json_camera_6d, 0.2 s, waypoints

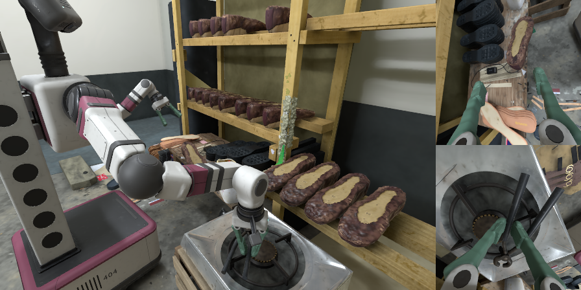R 85 283 634, 3 92 39, -97 -7 24, 11. L -247 -140 1263, 60 80 5, -65 52 -56, 90. Camera 558, -2 -92 -40
{"right": {"position": [0.085, 0.283, 0.634], "rotation": [-0.246, 0.380, -0.892, -0.969, -0.068, 0.238], "gripper": 0.011}, "left": {"position": [-0.247, -0.140, 1.263], "rotation": [0.470, -0.301, -0.830, -0.649, 0.519, -0.556], "gripper": 0.090}}

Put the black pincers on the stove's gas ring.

{"right": {"position": [0.086, 0.285, 0.634], "rotation": [-0.246, 0.377, -0.893, -0.969, -0.067, 0.238], "gripper": 0.000}, "left": {"position": [-0.247, -0.140, 1.263], "rotation": [0.470, -0.302, -0.830, -0.649, 0.519, -0.556], "gripper": 0.090}}
